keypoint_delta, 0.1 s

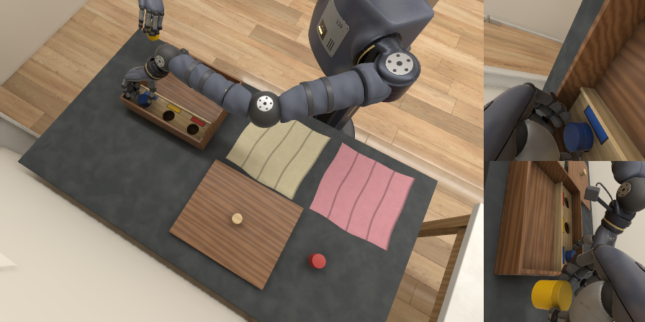R -303 733 730, -43 88 -20, 41 -1 -91, 33, tips 15 23 124, 21 71 126, 4 70 126, -12 64 122, -27 65 109. L -331 807 507, -26 88 -39, 84 0 -54, 41, tips 15 -17 125, 21 -73 126, 4 -73 126, -12 -67 122, -28 -69 109. Base. Camera 870, 1 95 32, 100 -1 0

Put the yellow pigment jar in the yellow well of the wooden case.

R500500500507499487494499514t501517496i499490498m500491497r500500500l500500500 L500473500524500485477500515t500514500i500484500m500483500r500479500l499479500 B500500500
